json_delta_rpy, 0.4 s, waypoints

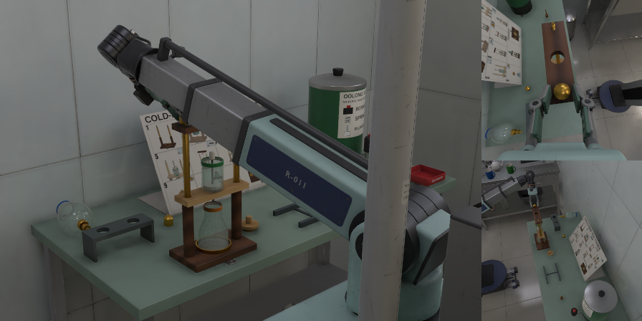R 706 -41 383, -6 -65 -76, -100 9 0, 38. Base. Camera -512 799 791, 72 -60 -33, -64 -77 0

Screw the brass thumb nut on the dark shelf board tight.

{"arm": {"position": {"x": -1.1, "y": -0.6, "z": 0.3}, "rotation": {"roll": 4.1, "pitch": -0.3, "yaw": 7.7}}}
